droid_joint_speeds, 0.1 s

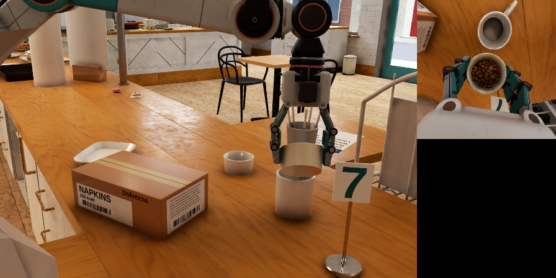R joints 36 53 99 -8 90 -89, 666 -509 1085, -8 -10 -99, 79 -61 0, 80. Torso joints 139. Camera 123 -1068 1362, 49 82 -31, 86 -51 1

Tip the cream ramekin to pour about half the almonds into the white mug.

[0.00, 0.00, 0.00, 0.00, 0.00, 0.00, 0.60, 0.000]
